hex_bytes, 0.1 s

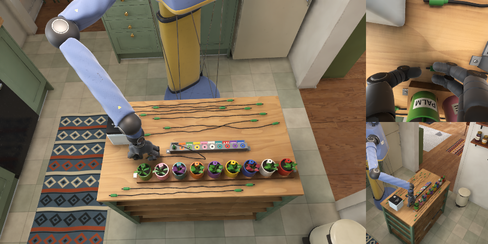R -244 1171 470, -1 100 1, 99 1 11, 23, tips 0 -24 159, 15 21 160, -15 22 160. Base. Camera 2071, -4 87 50, 100 4 0

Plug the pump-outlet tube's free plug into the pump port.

80480481D800800800D9B800800800800800800800800800800800800
